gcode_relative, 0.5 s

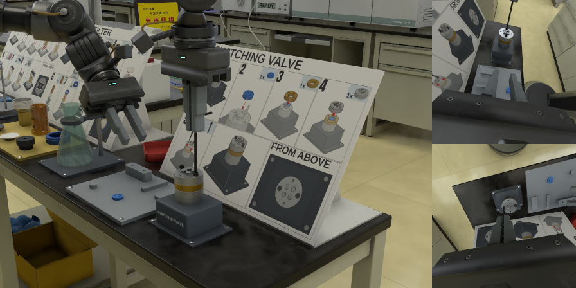R 600 -68 188, 0 0 -100, -18 98 0, 3. L 570 113 124, 7 -78 -62, -100 -9 0, 24. Base. Camera 194 -764 423, 51 80 -32, 84 -54 0

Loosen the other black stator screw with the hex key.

T1 G91 G1 X0.1 Y0.1 Z-4.0 A0.0 B0.0 C0.0 S0.1
